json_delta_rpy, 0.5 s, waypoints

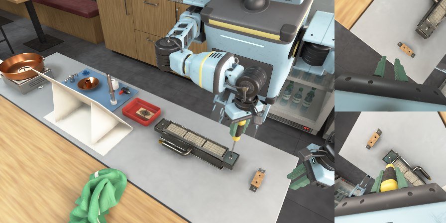R 406 130 199, -1 0 -100, 84 -55 -1, 29. L 460 343 151, 16 -34 -93, -90 -44 1, 24. Base. Camera 1005 264 802, -60 -44 -67, -58 82 -1

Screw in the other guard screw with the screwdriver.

{"right": {"position": {"x": -1.5, "y": -0.7, "z": -6.6}, "rotation": {"roll": -0.2, "pitch": 0.0, "yaw": -40.0}, "grip": 0.00}, "left": {"position": {"x": -0.1, "y": 0.2, "z": -0.3}}}
